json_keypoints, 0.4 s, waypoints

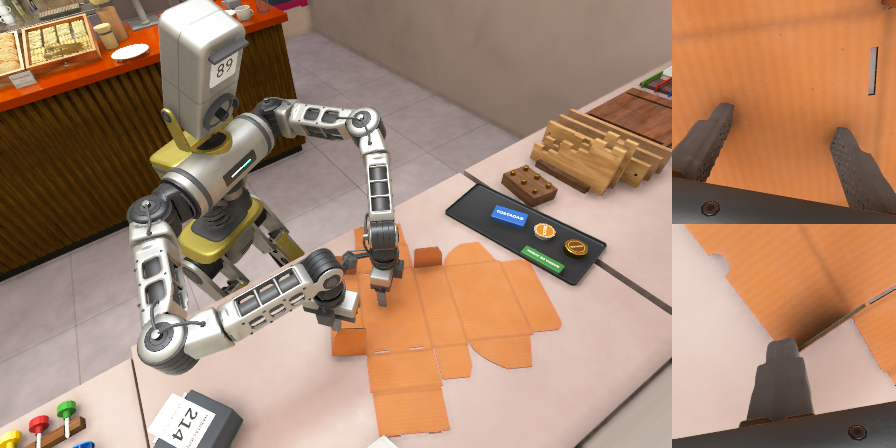R 449 -178 87, -1 0 -100, 98 19 -1, 0. L 491 -2 15, 1 0 -100, -20 98 0, 74. Base. Camera 717 -488 829, -41 56 -72, 87 48 -12
{"right": {"points": [449.6, -178.2, 207.2, 439.0, -179.9, 87.2, 458.7, -176.1, 87.1]}, "left": {"points": [489.6, -2.7, 135.1, 481.4, 43.5, 15.1, 500.4, -48.5, 15.1]}, "base": [0.0, 0.0, 0.000]}

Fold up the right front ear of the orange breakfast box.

{"right": {"points": [468.4, -175.7, 187.5, 458.4, -177.0, 67.5, 478.0, -173.3, 67.5]}, "left": {"points": [487.3, -1.7, 122.0, 478.3, 44.0, 1.9, 495.9, -48.3, 2.2]}, "base": [-0.1, 0.0, 0.000]}
